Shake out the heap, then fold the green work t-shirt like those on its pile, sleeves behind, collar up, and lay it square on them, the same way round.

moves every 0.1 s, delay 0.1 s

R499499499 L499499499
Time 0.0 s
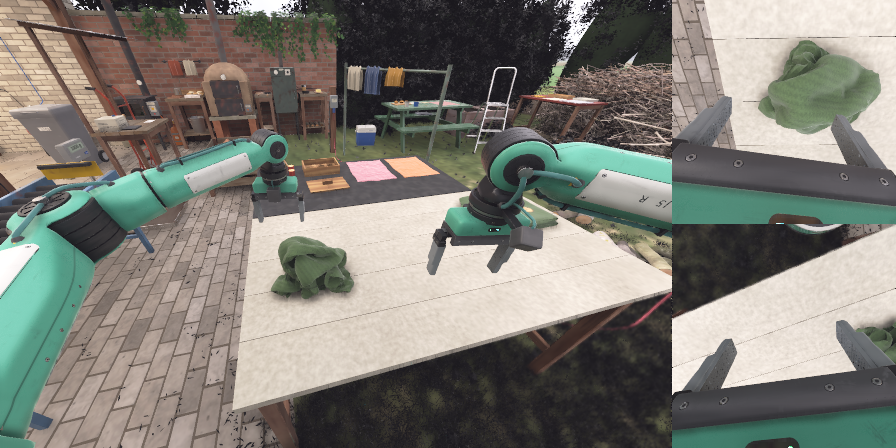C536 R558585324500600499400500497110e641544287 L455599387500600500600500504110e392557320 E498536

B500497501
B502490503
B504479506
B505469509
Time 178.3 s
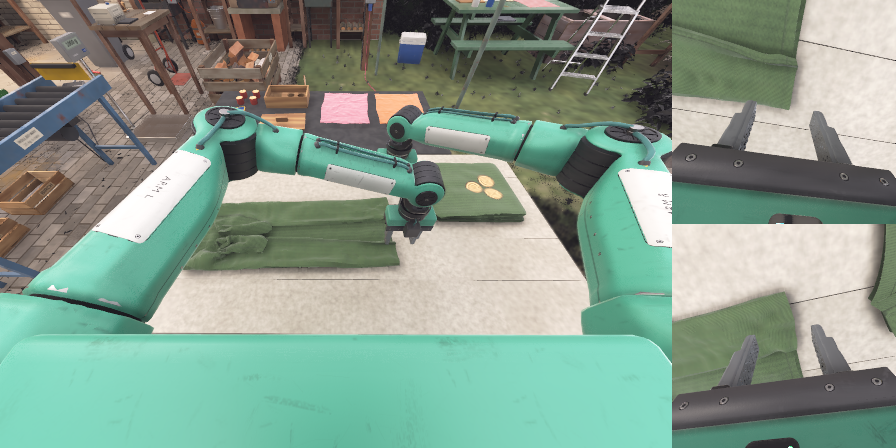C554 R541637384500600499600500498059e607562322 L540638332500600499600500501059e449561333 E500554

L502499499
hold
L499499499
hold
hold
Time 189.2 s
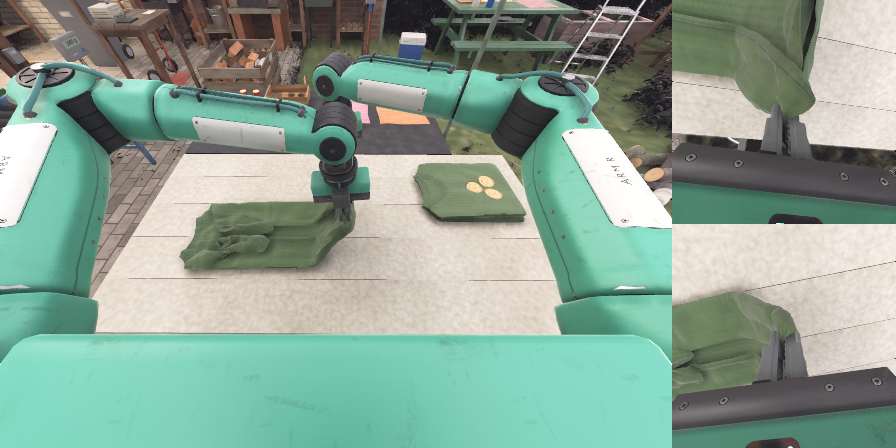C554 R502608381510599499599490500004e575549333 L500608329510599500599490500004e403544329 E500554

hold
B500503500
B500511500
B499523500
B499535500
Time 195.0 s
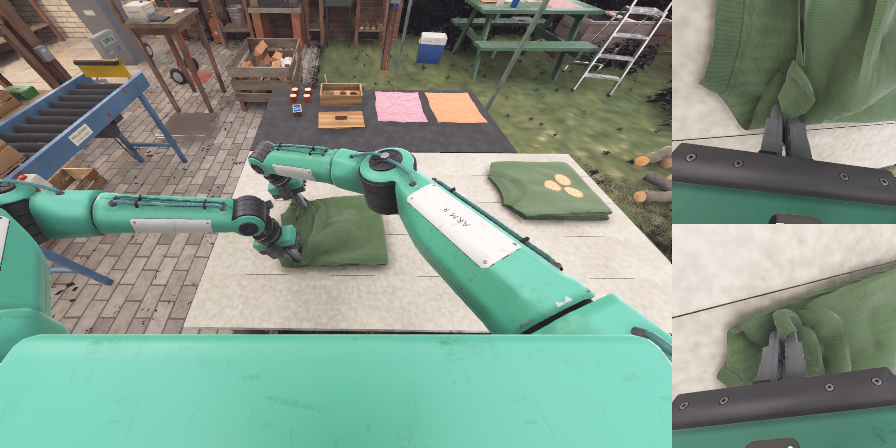C554 R469654378536593500593464499004e522576326 L467653326536593500593464499004e363574303 E500554

R503499499
L501499499
hold
hold
hold
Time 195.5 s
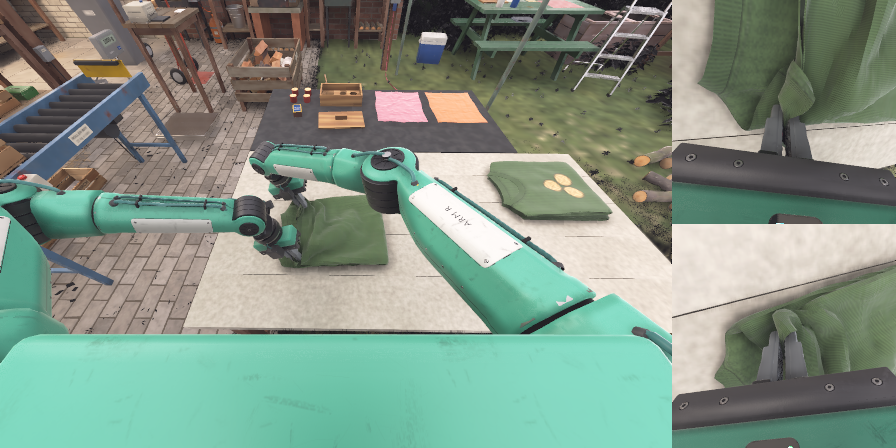C554 R470654378536593500593464499004e522576326 L467653326536593500593464499004e363574303 E500554

R500499499 L499499499
R498498499 L498498499
R496497498 L496497499
R495496498500500501510 L494496499500500501511
R494496498500500504500 L493496499500500503500
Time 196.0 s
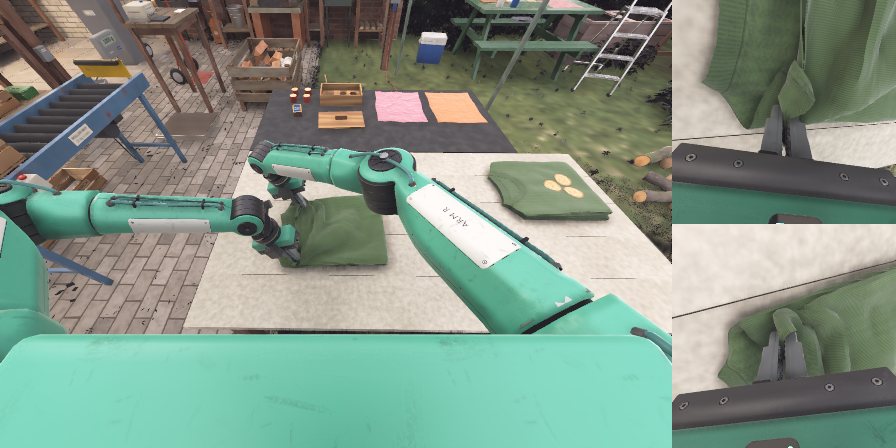C554 R468654378536593500593464499004e521576325 L466652326536593500593464499004e362573302 E500554

R494496499500500506522 L494497500501500506519
R494496499500500507500 L494497500501500507500
R494496499500500507514 L494497499500500507515
R494497499500500507500 L493498499500500508500
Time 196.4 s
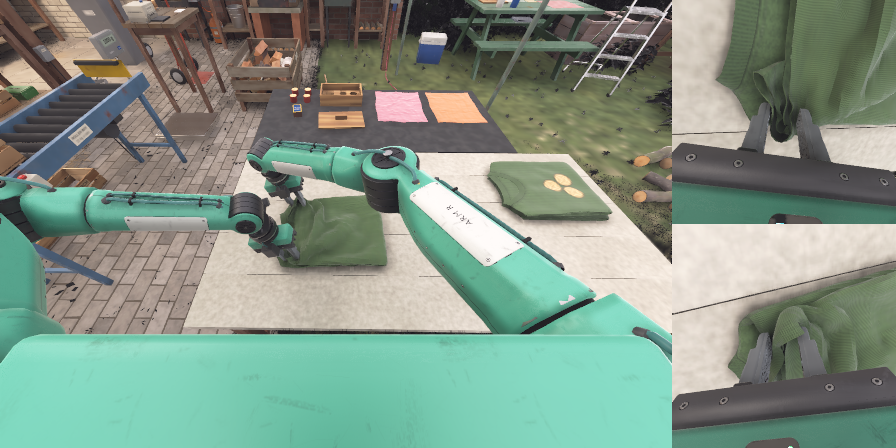C554 R465652378529596500596471499029e523575326 L463651326529596500596471499029e362571303 E500554

R493497499500500507513 L493498499500500507515
R493498499500500507500 L492498500500500506500
R493498499500500506513 L491499499500500506514
R492499498500500505500 L491499499500500505500
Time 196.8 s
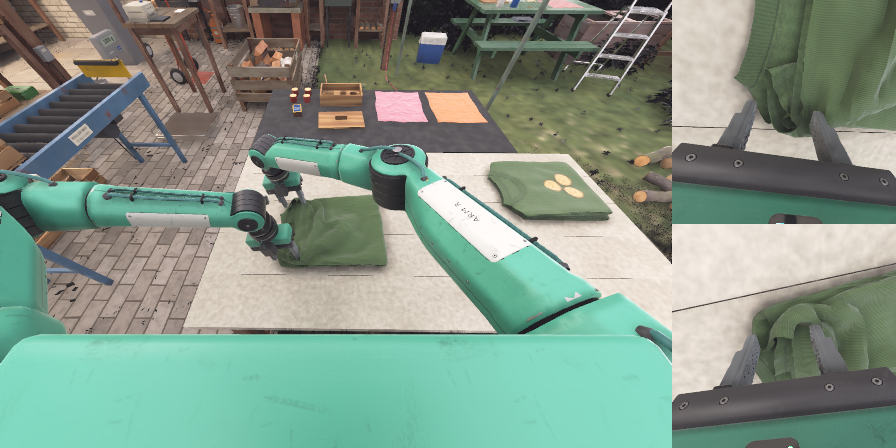C554 R462652378519598500598481499056e526575328 L459651326519598500598481499059e363570305 E500554

R492499498500500505509 L492499499500500505510
R493500498500500505500 L492500499500500504500e502495502
R495501499500500504500 L494502500500501504500
R497503499 L497504500
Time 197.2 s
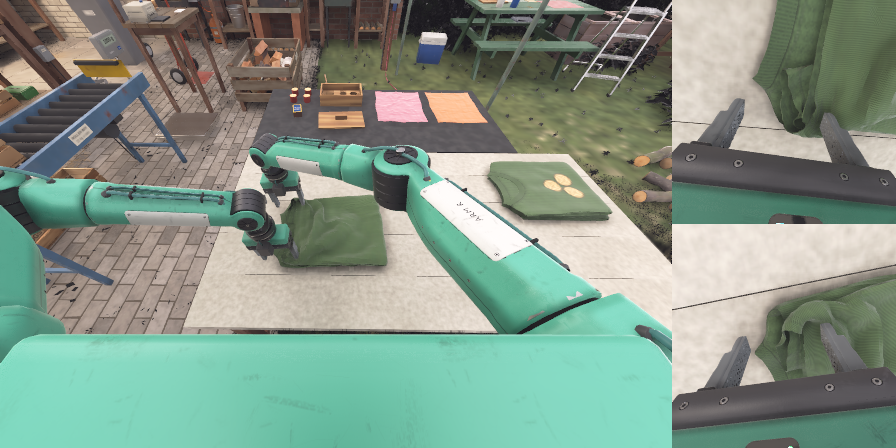C554 R458652378512599499599488499078e527576328 L455651326512599500599488499083e364568305 E500554

R499505499 L500506499
R501505498e495501498 L501506498
R502504499 L501505498
R502502499 L501504499
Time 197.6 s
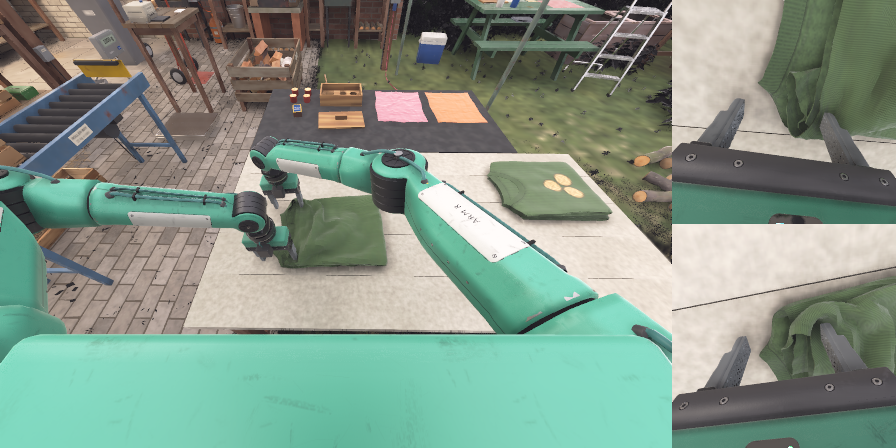C554 R457654378510599499599490499078e526577327 L454653326510599500599490498083e364569305 E500554

R501502498 L501503499
hold
hold
hold
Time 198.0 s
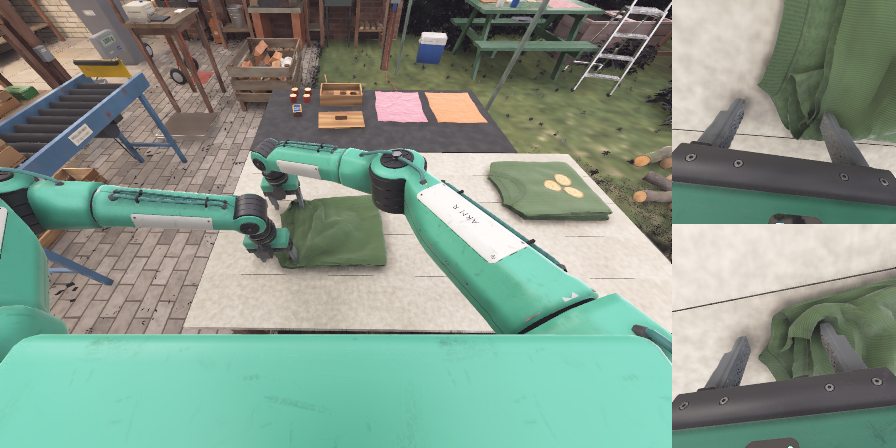C554 R457655378510599499599490499078e526577327 L454655326510599500599490498084e364569306 E500554

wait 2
R501499499
R501500499 L501500499
R501501499 L501501499
R502502499 L501502499
R502502499 L501502499
R502502499 L501502499
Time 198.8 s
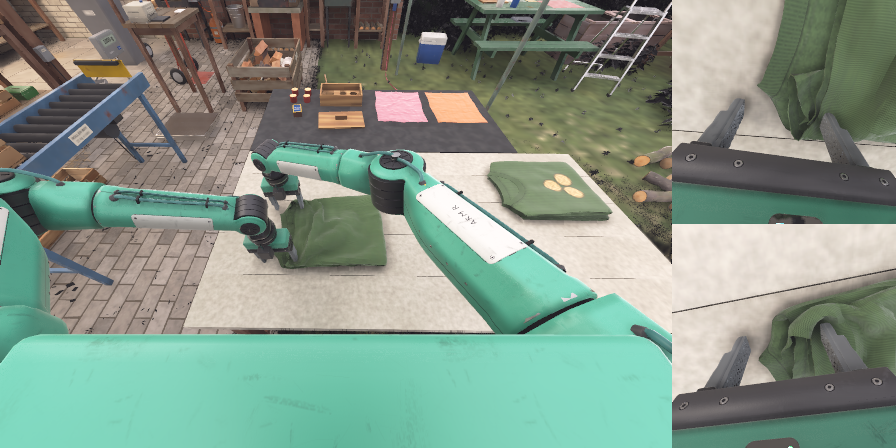C554 R457656378510599499599490499078e526578327 L454656326510599500599490498084e364570306 E500554

R501502498 L501502499
R501502498 L501502499
R501501499
R502501499 L501501499
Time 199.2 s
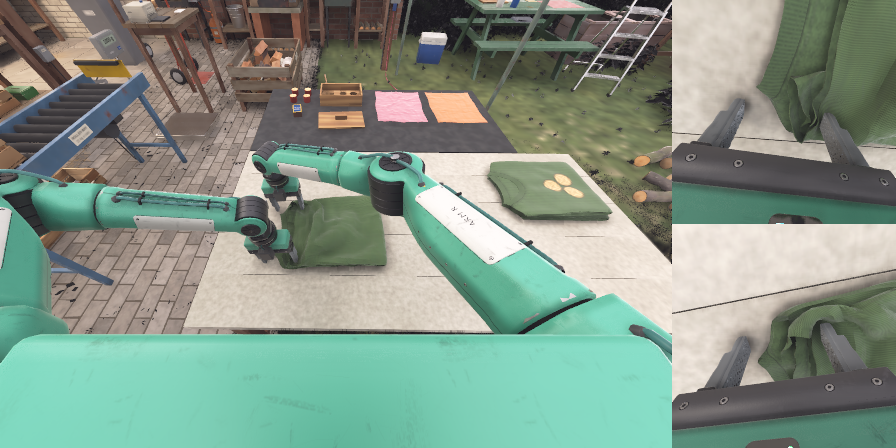C554 R457657378510599500599490499078e526578327 L454657326510599500599490498084e365570306 E500554

R502501499
R502501499
R501501499 L501501500
hold
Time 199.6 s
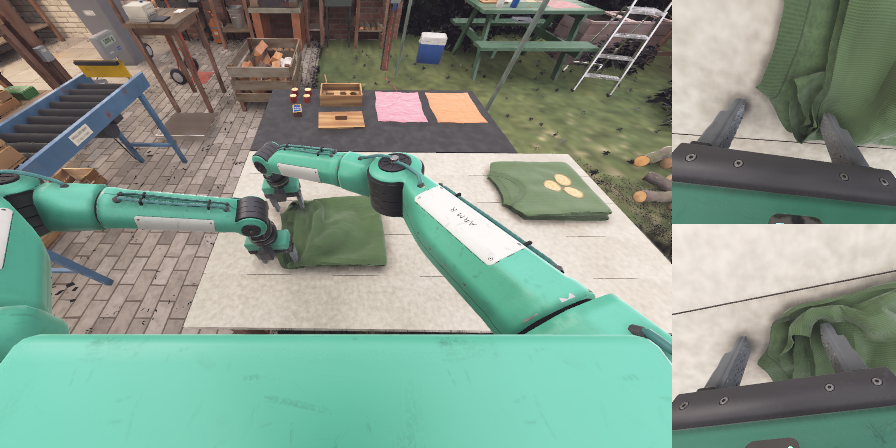C554 R457658378510599500599490499078e525579327 L454657326511599500599489498084e365571306 E500554

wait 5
L501501499
R501502499
hold
R502502499500500500495 L501502499500500500494
R503501499 L502502499
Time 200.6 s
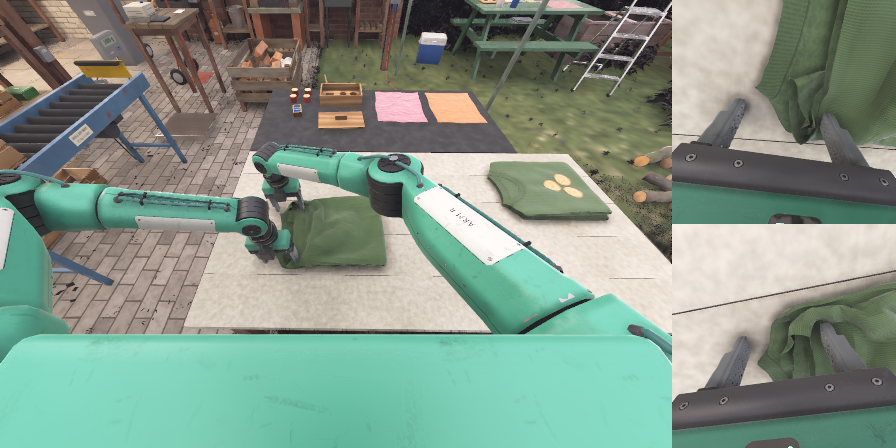C554 R457658378510599500599490499078e525579327 L454657327510599500599490498084e365571306 E500554

R504501499500500499492 L503501499500499500493
R504501499 L504501499500499499500
R504502499500500499494 L504501499500500499493
R505502499 L504501499500500499500
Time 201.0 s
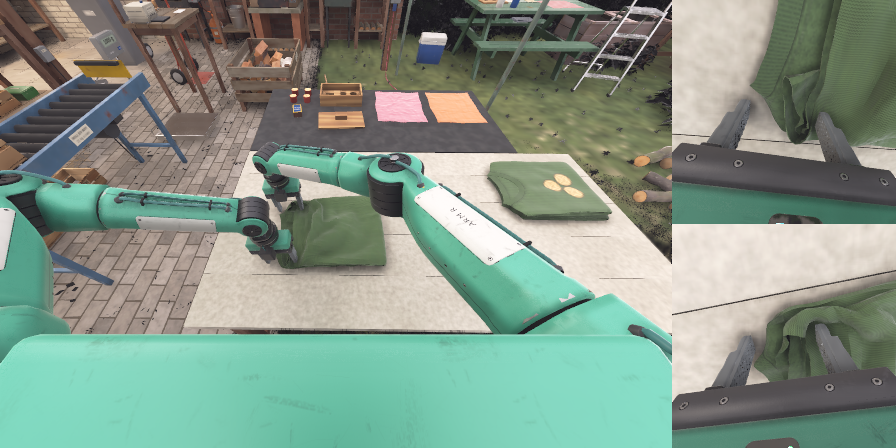C554 R458658378511599500599489499062e525579327 L455657326512599500599488499066e365571306 E500554

R504501499500500499494 L504501500500500499494
R505501499 L504501500500500499500
R504501499500500499492 L504501499500500498493
R505502499500500498500 L504501499
